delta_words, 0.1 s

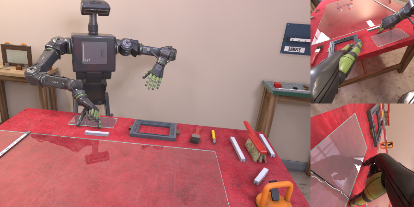R -292 582 1198, -5 81 -58, 100 -1 -9, 65, tips 13 -8 124, 15 101 125, 6 44 74, -10 40 66, -22 39 60. L -19 445 1518, -42 91 3, 4 -1 100, 29, tips 55 -104 74, 27 -143 96, 4 -153 102, -18 -145 97, -40 -123 85. Base. Camera 593, 2 35 94, 100 -7 0

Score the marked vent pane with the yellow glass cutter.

R right 1 down 1 away 14 tipaway 0 close 1t503501501i501500500m500500500r500500500l500500500 L right 0 close 1t500500500m500500500r499500499 B500500500
